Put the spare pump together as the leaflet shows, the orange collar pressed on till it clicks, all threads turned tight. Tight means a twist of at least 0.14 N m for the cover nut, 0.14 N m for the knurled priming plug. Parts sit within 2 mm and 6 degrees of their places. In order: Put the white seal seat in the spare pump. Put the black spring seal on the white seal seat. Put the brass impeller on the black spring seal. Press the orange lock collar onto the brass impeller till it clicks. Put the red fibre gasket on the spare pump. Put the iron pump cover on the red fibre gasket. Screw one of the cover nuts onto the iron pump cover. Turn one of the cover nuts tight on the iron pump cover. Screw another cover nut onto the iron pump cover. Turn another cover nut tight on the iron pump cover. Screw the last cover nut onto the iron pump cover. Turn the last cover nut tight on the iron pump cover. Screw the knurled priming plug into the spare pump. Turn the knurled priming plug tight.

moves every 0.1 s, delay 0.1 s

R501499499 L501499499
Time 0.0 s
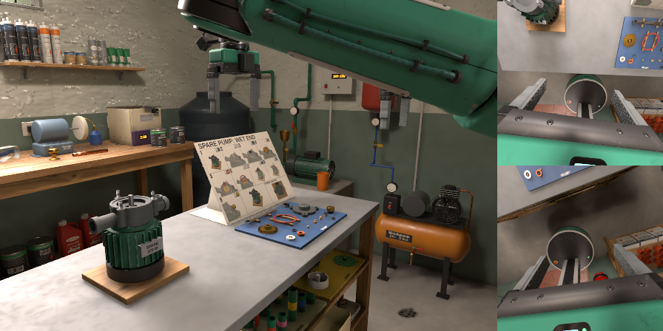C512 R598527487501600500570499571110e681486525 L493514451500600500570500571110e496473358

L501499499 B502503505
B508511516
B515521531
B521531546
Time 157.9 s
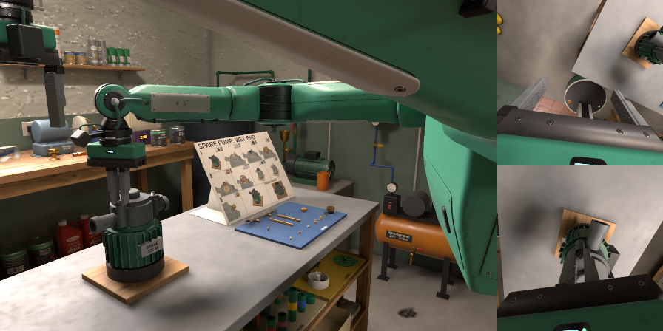C512 R431562434500600501402500520012e517510468 L427514362500600500534500594110e469471278

R501498501500504500500
hold
hold
R501498501500501501510
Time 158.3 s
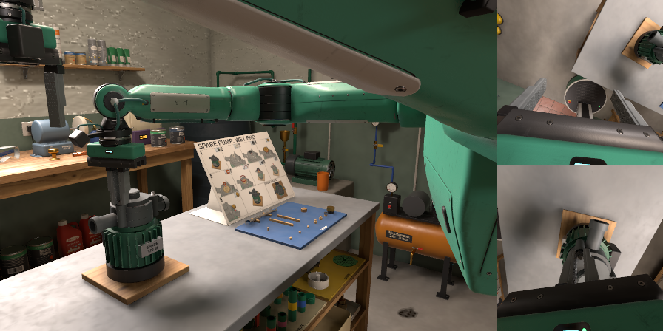C512 R431562434500600501403500524012e517510468 L427514361500600500534500594110e469471278

R501498501500501501509
hold
hold
R502498499
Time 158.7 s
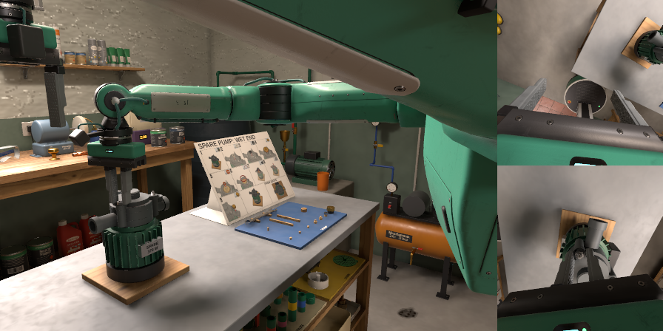C512 R430562434500600501403499525021e517510469 L427514362500600500534500594110e469471278

R502491499
R503482501
R510473507
R519470514500498500500
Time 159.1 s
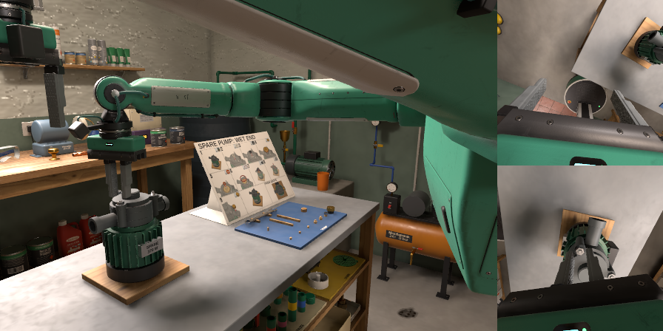C512 R432555435499600501403499525021e519506471 L427515361501600500534500594110e469471278

R529481523500495500500
R537494529500491500500
R541501532499487499500
R540503532499484499500
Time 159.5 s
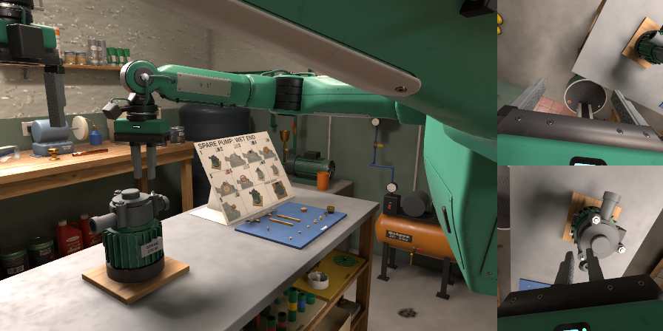C512 R447551447499600501401499512021e531505486 L427514362500600500534500594110e469471278

R540504531500482500500
R540505531500481500503
R540506531500481500500
R540509531500481500500
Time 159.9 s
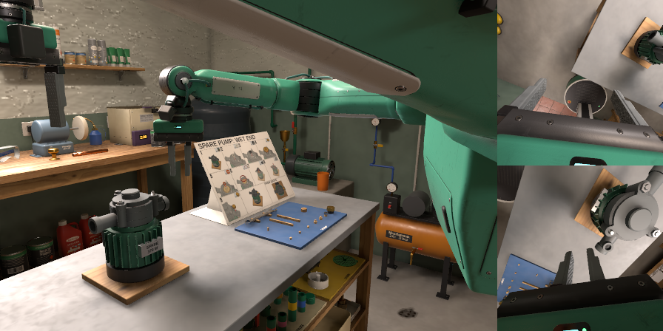C512 R464553460499600500401499484024e548508500 L427514362500600500534500594110e469471278

R539511530500482499500
R539512530501482499500
R538513529501482500500
R538515529500481500500
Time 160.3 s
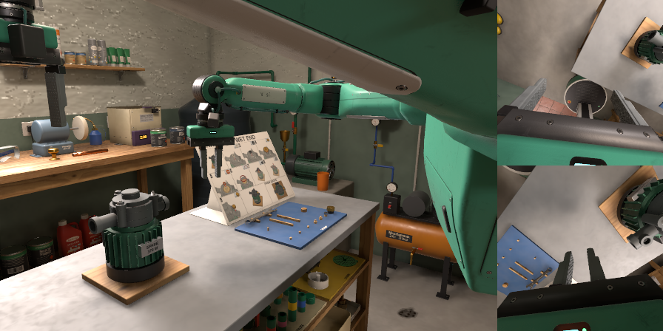C512 R481559473499600501409499458024e566510510 L427514362500600500534500594110e469471278

R538515529500481500500
R538515529500482500500
R537515529500482500500
R538516529500482500500
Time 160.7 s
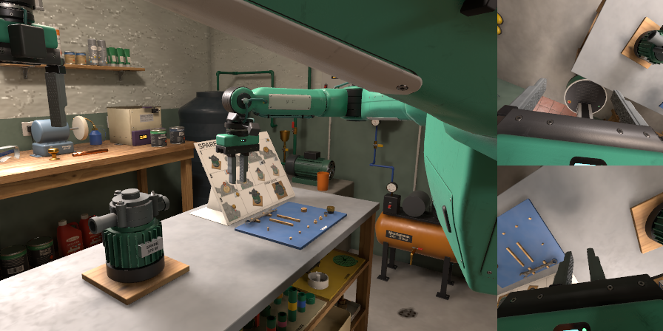C512 R497566486499600500425499434024e586512515 L428514362500600500534500594110e469471279

R537515528500482500500e539496505
R538515529501482500500
R537514529501482500500
R538515529500482500500
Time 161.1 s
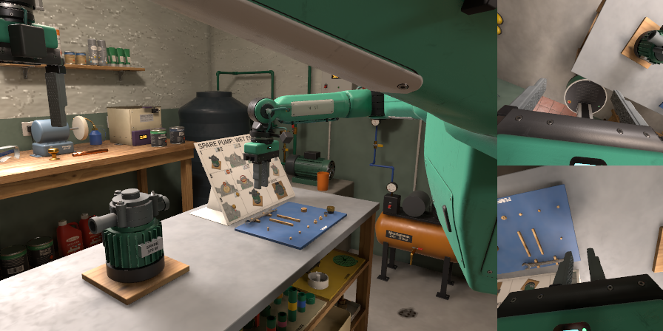C512 R513573499499600500446499416024e605511516 L428514362500600500534500594110e469471279

R538515529500481500500
R537515528501481500500
R537515528501482500500
R537515529501482500500
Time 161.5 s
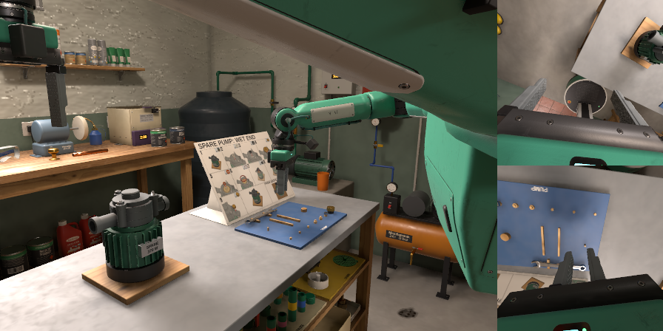C512 R530580512499600500472499404024e622509515 L428514362500600500534500594110e469471279

R537515529500482500500
R537515529500482500500
R537514529501482500500
R538515528501481500500
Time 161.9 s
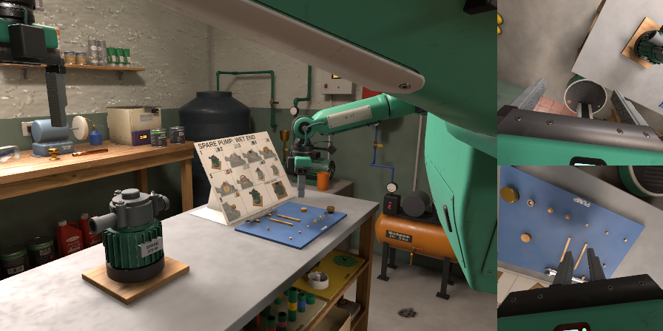C512 R546587525500600499499499400024e635506511 L428514362500600500534500594110e469471279

R537515528501481500500
R537515528501482500500
R533517525500483500500
R529519521500484500500
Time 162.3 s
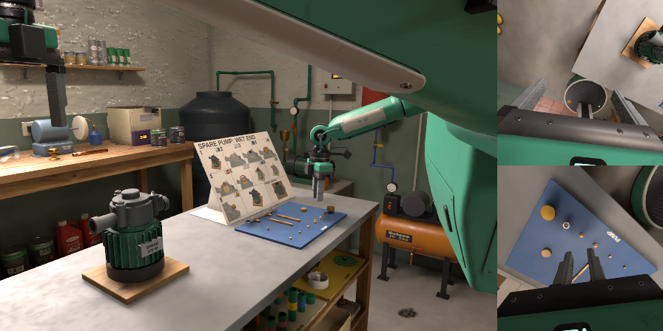C512 R562595537500600499526499404024e642502508 L428514362500600500534500594110e469471279

R520516515501488500500e503502500
R511512508501492500500e500504500
R504505502
R502501499500499500500
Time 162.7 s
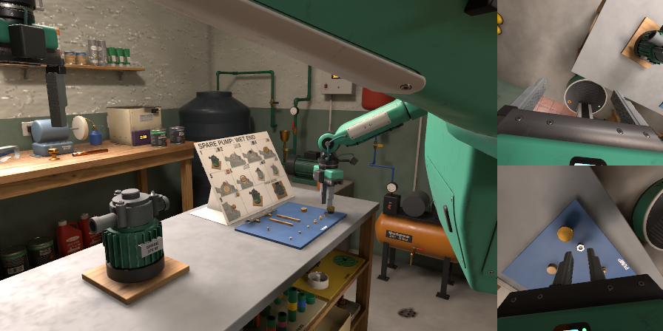C512 R568601542500600500539500408024e644503508 L428514362500600500534500594110e469471279

hold
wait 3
R500498498
R499498497
hold
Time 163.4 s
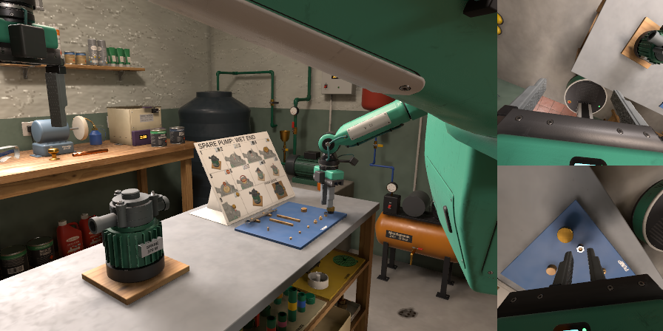C512 R568600541500600499539500408024e644503508 L428514362500600500534500594110e469471279

hold
hold
R501505499500499500500
R501510499501499500500
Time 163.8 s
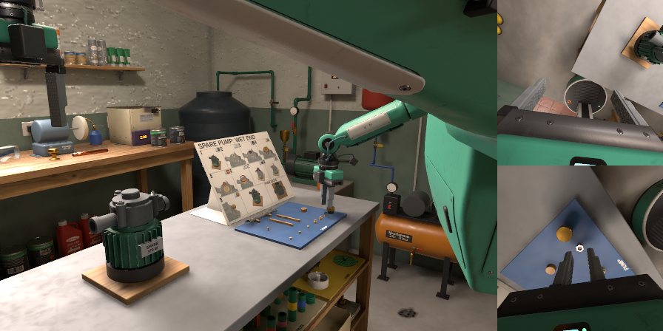C512 R568601541500600499540500408024e643503508 L428514362500600500534500594110e469471279

R501513500501499500500
R501513499
R501509499
R501504499
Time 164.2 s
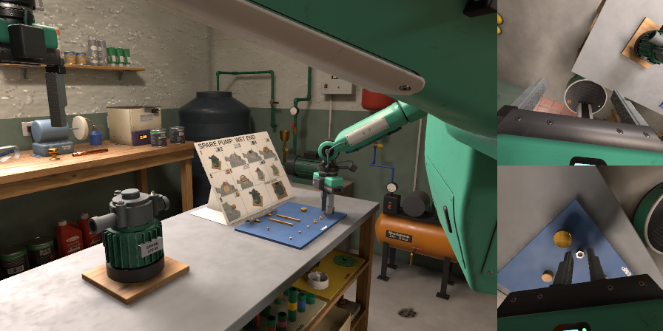C512 R568607541500600500540500408024e641504509 L428514362500600500534500594110e469471279

R500501499
hold
hold
R501499499500500500476
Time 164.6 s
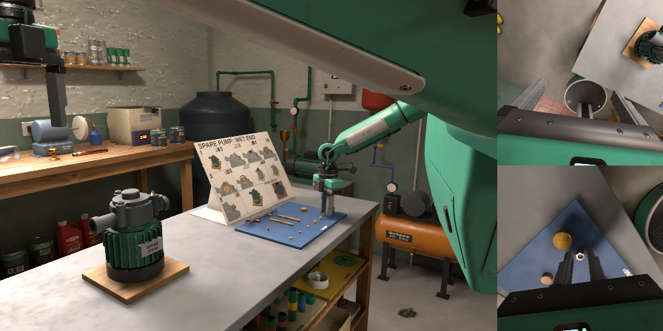C512 R568608542500600500540500408024e640504509 L428514362500600500534500594110e469471279

hold
hold
hold
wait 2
R500490499
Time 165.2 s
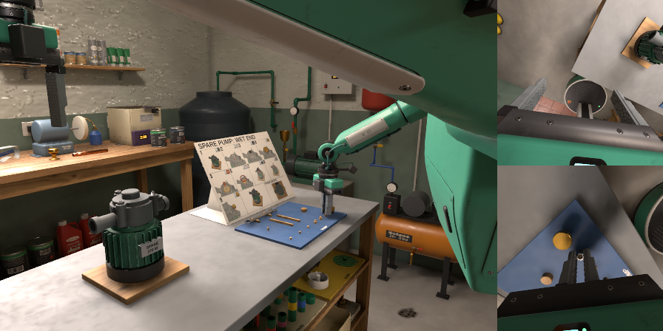C512 R568608542500600500540500409012e640504509 L428514362500600500534500594110e469471279

R499480498
R494470493
R487464488500499500500
R475467480500494500500
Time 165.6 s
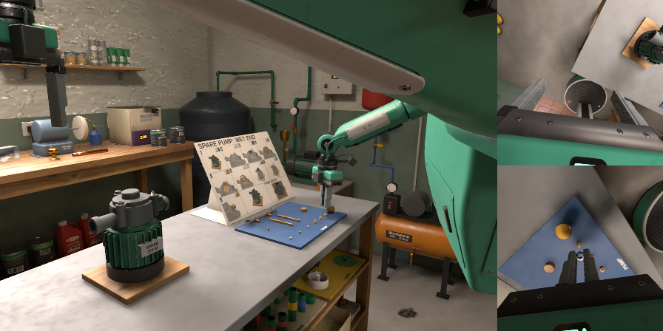C512 R565596539500600500541500409012e644502508 L428514362500600500534500594110e469471279

R465475473500488500500
R460479470500482500500
R461480470500479500500
R461479470500477500500
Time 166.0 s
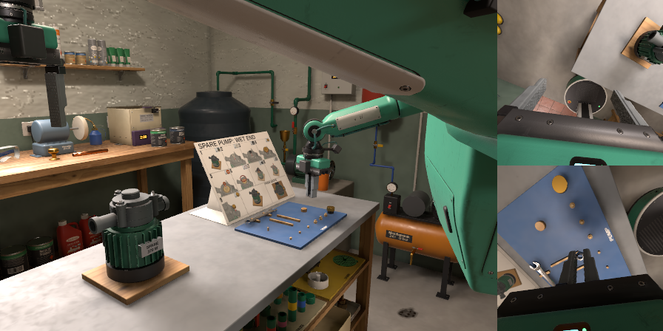C512 R548587528500600500562500421012e636505511 L427515362500600500534500594110e469471279

R461479469500476500500
R461479469500476500500
R461479469500476500500e463507509
R461479470500476500500e461505507
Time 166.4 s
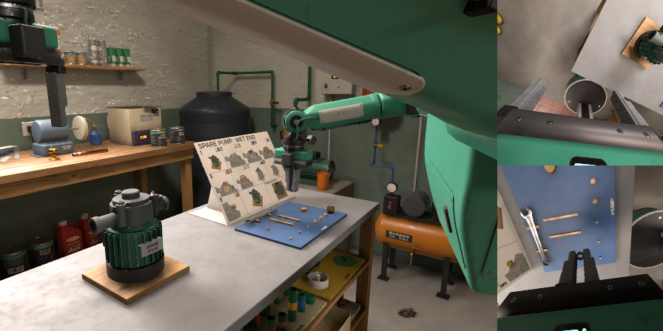C512 R531578515500600500586500448012e623509514 L428514362500600500534500594110e469471279

R460479470500476501500e459503506
R461480470500476500500
R462479470501476500500
R461479469501476501500
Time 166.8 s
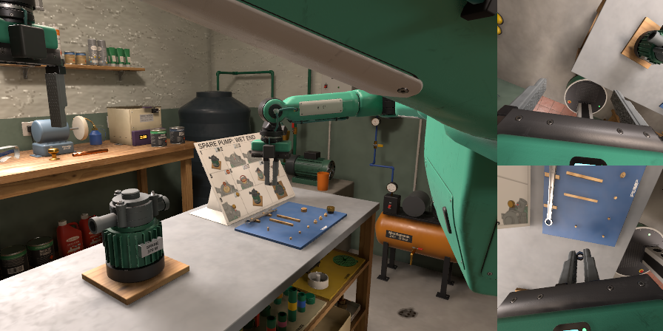C512 R511568501500600500599500487012e605510516 L427514362500600500534500594110e469471279

R461480469500477501500
R461479469500476500500
R462480470500476500500
R461480469500476501500
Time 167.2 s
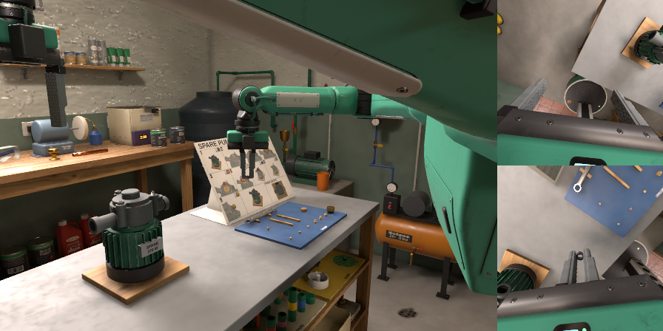C512 R495561490500600500598500519012e585510515 L427514362500600500534500594110e469471279

R460481469501476501500
R460484469501476500500
R459486468500476500500
R459490468500476501500
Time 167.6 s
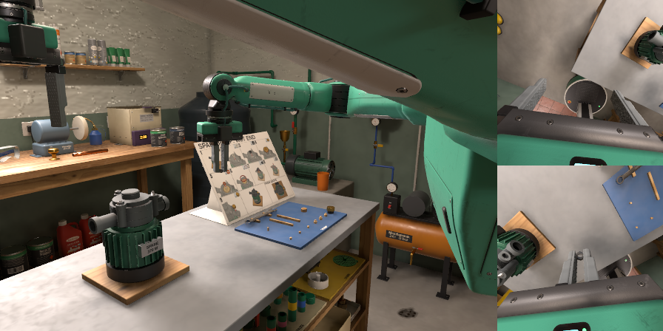C512 R477554477500600500584500553012e564508509 L427514362500600500534500594110e469471279

R459493468501477501500e453494476
R459496468501477501500
R459499468500476501500
R460501469500476501500
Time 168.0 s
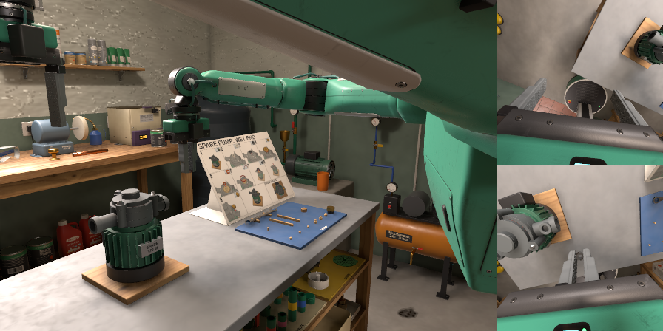C512 R458553463500600500560500580012e544507498 L427514362500600500534500594110e469471278

R462501472500476501500
R471502478501477501500
R480503484501477501500
R489504491500477501500
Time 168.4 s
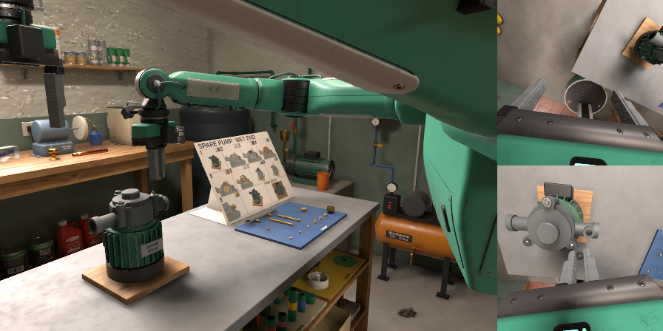C512 R444554453500600500528500596012e531506487 L427515362500600500534500594110e469471278

R494504495500479500500
R496505497500484500500
R497505497500491501500
R499503498500496501500
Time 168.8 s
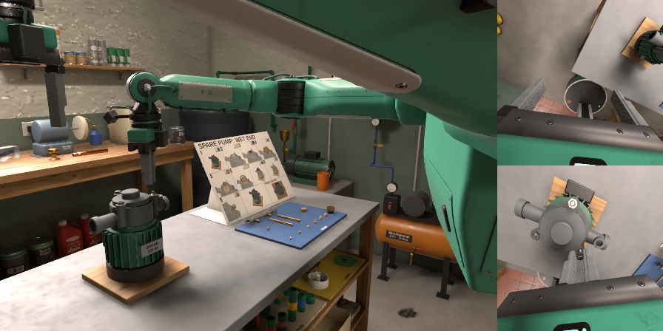C512 R441556452500600500504500600012e529507484 L427514362500600500534500594110e469471278

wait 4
R502499500
hold
R502499501
hold
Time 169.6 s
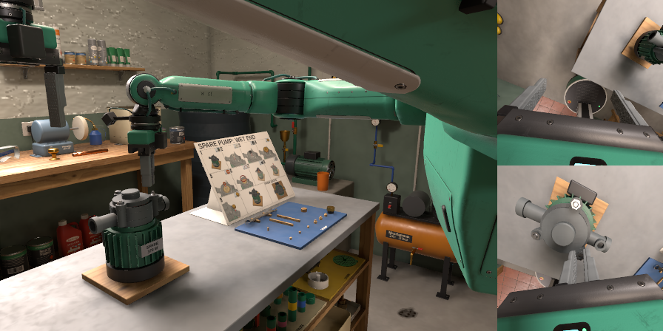C512 R441557452499600500503500600012e529507484 L427514362500600500534500594110e469471278

hold
hold
R502499499
R504500499
R506502499
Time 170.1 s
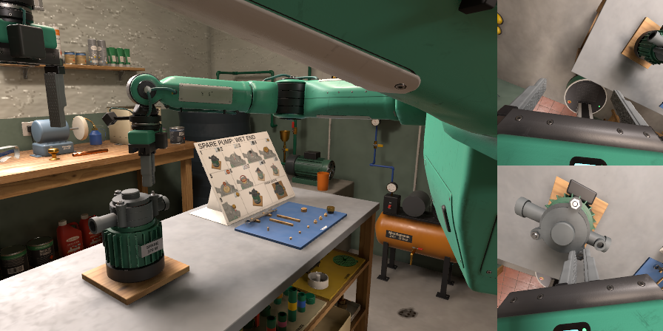C512 R442557452499600500503500600012e530508485 L427514362500600500534500594110e469471278

R506503499
R504504499
R503504499
R502504499
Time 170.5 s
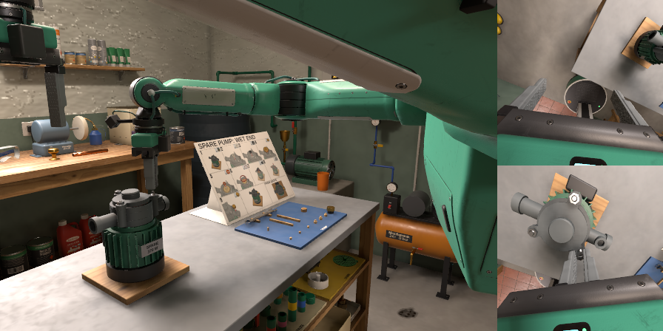C512 R443559451499600500503500600012e530509486 L427514362500600500534500594110e469471278

R501504499
R501505499
hold
R502501500
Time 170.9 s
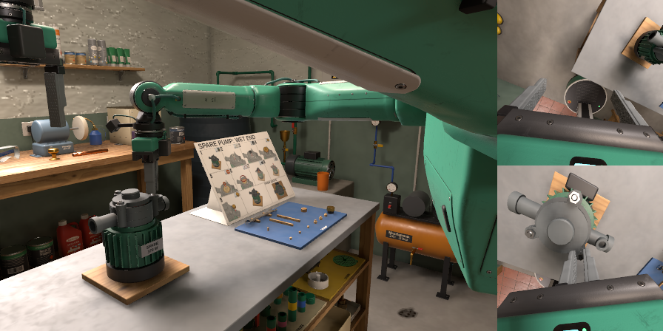C512 R443561451499600500503500600012e530510486 L427514362500600500534500594110e469471278

hold
hold
R502500499500521499500
R502500499500543499500
R502500499499552500500
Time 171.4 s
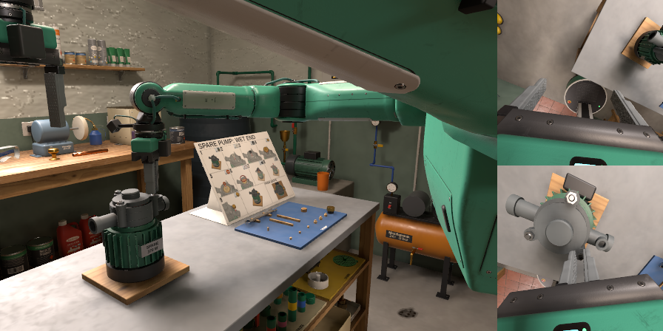C512 R443561451500600501524499597012e530510485 L427514362500600500534500594110e469471278

R502500499499552500500
R502500499499552499500
R502500499499552500500
R501500499499553500500
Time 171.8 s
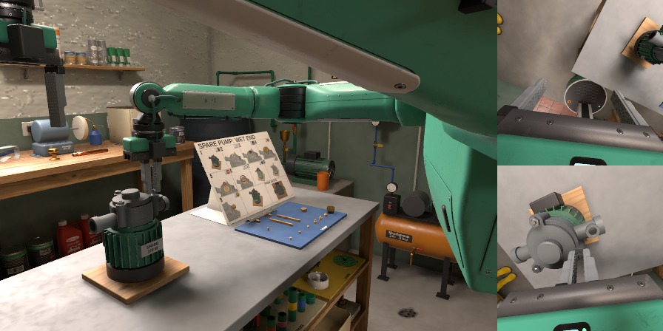C512 R444561452500600501586500551012e530511485 L427514362500600500534500594110e469471278

R501500499498552500500
R501500499499552500500
R501500499499553500500
R501500499499553500500
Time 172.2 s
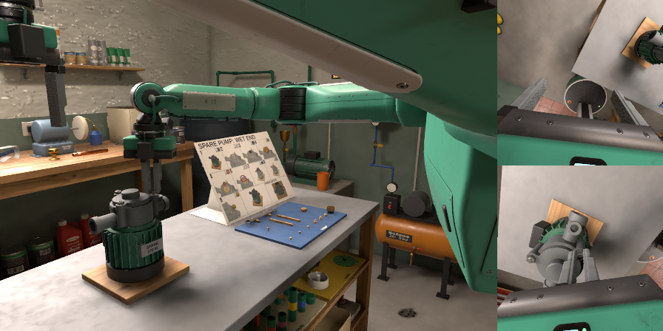C512 R444561452500600501597500475012e530512485 L428514362500600500534500594110e469471278

R501500499499552500500
R500500499499552500500
R500500499499552500500
R500500499499551500500
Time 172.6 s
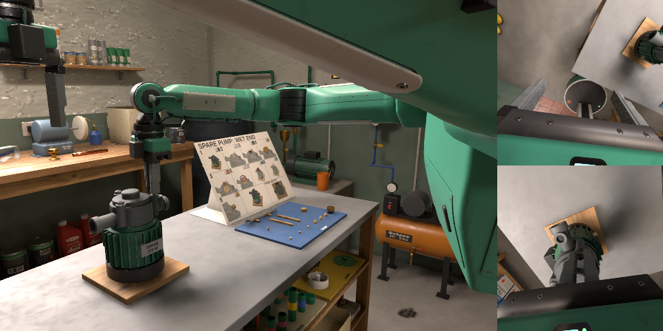C512 R444561452500600501551501414012e530513485 L428514362500600500534500594110e469471278

R500500499499553500500
R500500499499552500500
R500500499499552500500
R500500500499551500500
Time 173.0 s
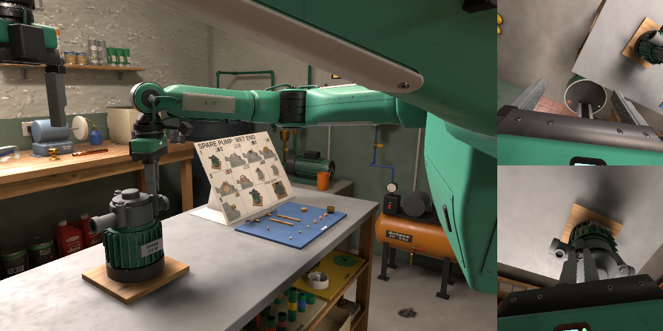C512 R444561451500600501474501403012e530514485 L428514362500600500534500594110e469471278

R500500500499552500500
R500500500499552500500
R500500500499552500500
R500500500499552500500
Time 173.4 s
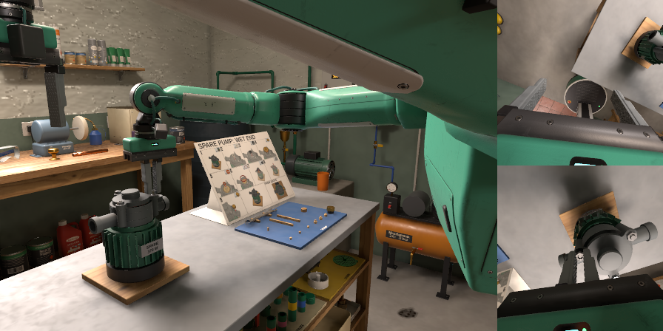C512 R444561451500600500414500449012e530516484 L428514362500600500534500594110e469471278

R500500500499553500500
R501500500500552500500
R501500500500551500500
R501500500499552500500
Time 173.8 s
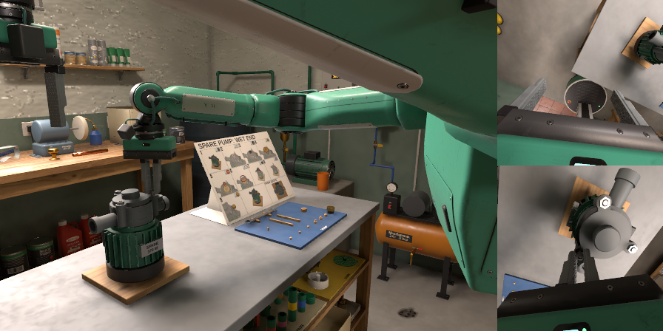C512 R444561451500600501404500526012e530517484 L427514362500600500534500594110e469471278

R501500500499548500500
R501499500499530500500
R501499500500511500500
R501499500500502500500
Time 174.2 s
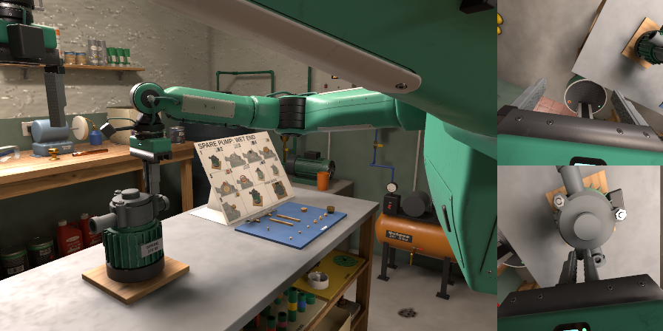C512 R443561451500600500432499573012e530518484 L427514362500600500534500594110e469471278

hold
R501499500500499500510
R501499500500498500509
R501499500500493500500
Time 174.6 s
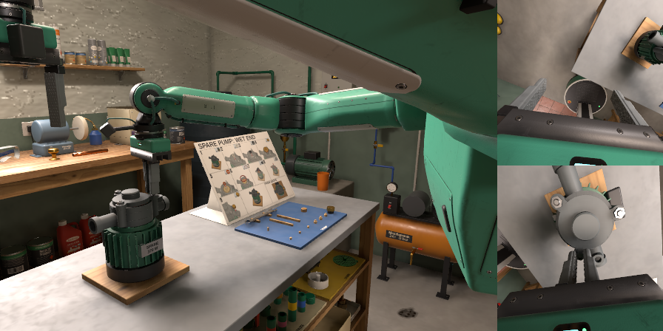C512 R443561451500600500432500573021e530518484 L427514362500600500534500594110e469471278

R502499500500477500500
R502499500500460501500
R501499500500451501500
R501499500501448500500
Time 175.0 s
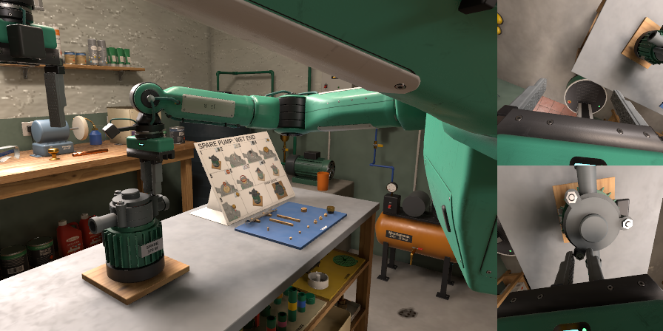C512 R444561451500600500408500538021e530517484 L427514362500600500534500594110e469471278

R501499499501447500500
R501498499500446501500
R502498500500447501500
R502498500501448501500
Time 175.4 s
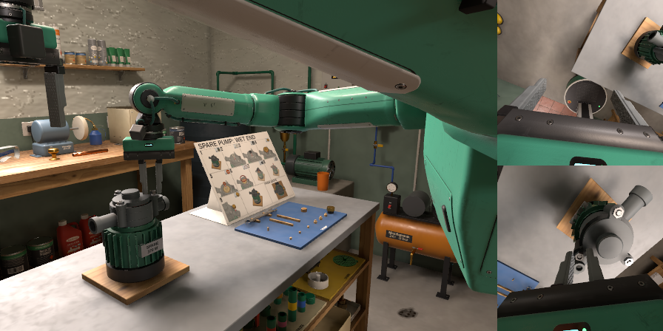C512 R443561451500600500408500460021e530516485 L427514362500600500534500594110e469471278

R501499500501447501500
R501499500500447500500
R501499500500446500500
R501499499501446501500
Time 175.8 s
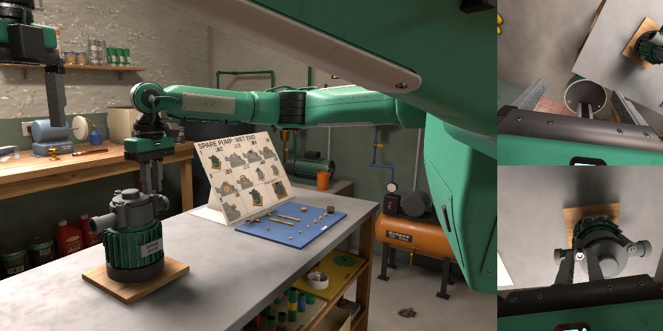C512 R444561451500600500465500406021e530514485 L427514362500600500534500594110e469471278

R502499500501447501500
R502499500500448501500
R501499500500447500500
R501499500501446500500
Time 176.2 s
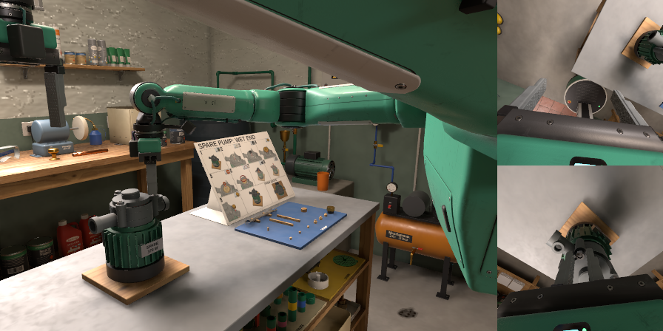C512 R444561451500600500553500415021e530513485 L428514362500600500534500594110e469471278

R501499499501447501500
R501499499500448501500
R501499500500447500500
R501499500501447500500
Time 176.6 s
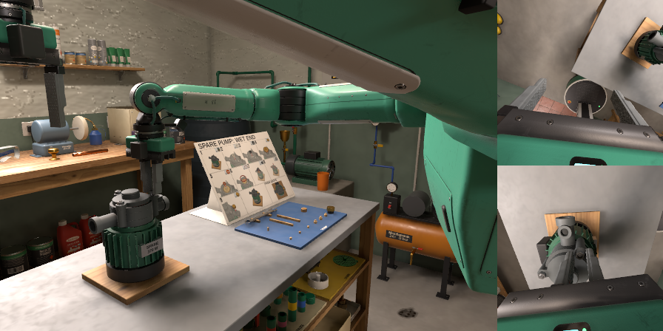C512 R443561451500600500595500469021e530512485 L427514362500600500534500594110e469471278

R501499499501448500500
R502498499500447500500
R502498500500447500500
R501499500500447501500
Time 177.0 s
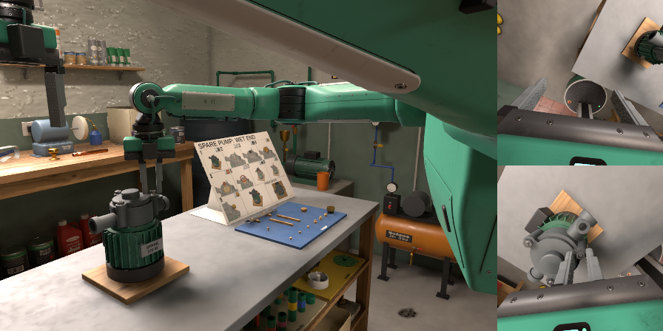C512 R444561451500600500588500547021e530511485 L427514362500600500534500594110e469471278

R501500500500447501500
R501499500501451500500
R501499500501469500500
R501499499500489500479
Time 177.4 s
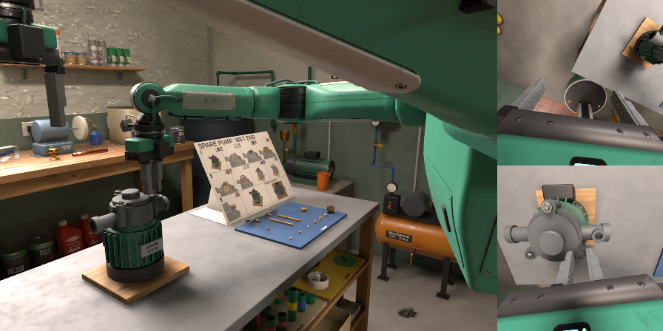C512 R443561451500600500534500594021e530510485 L427514362500600500534500594110e469471278

R502499500500501500500
R501499499500507500500
R501499499500523500500
R501499499499540500500
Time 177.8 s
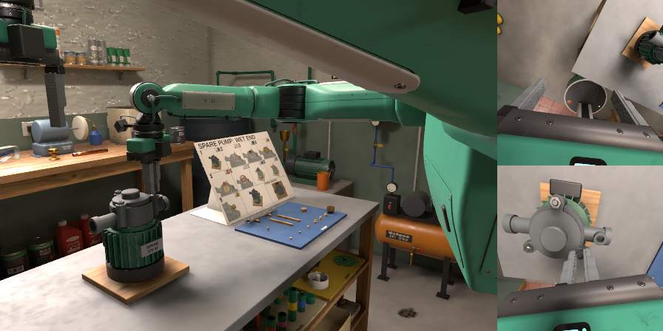C512 R443561451500600500538500592012e530510485 L427514362500600500534500594110e469471278

R501499499499550500500
R501499499499552500500
R501499499499553500500
R501499499499553500500
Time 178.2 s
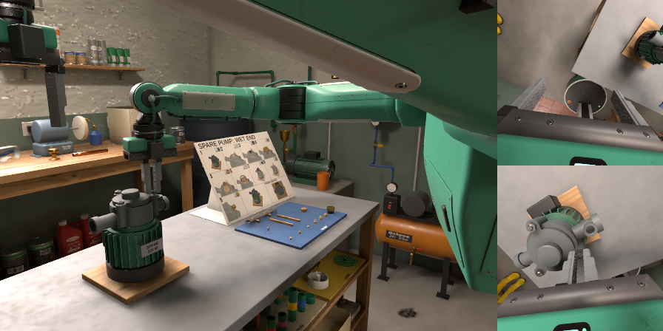C512 R444561452500600501595500532012e530511485 L428514362500600500534500594110e469471278

R501499499499553500500
R501499499499554500500
R501499499499553500500
R501499499499553500500
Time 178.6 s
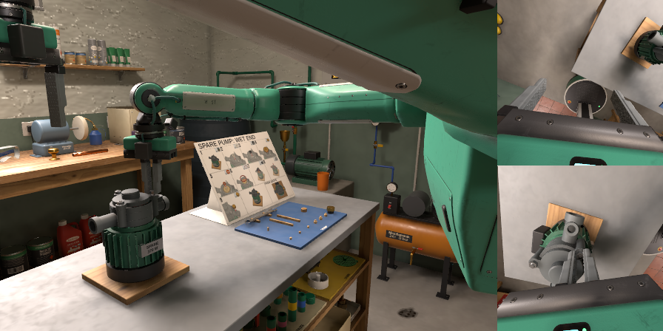C512 R444561452500600500593500463012e530512485 L427514362500600500534500594110e469471278

R501499499499553500500
R500499499499553500500
R500499499499554500500
R500499499499553500500
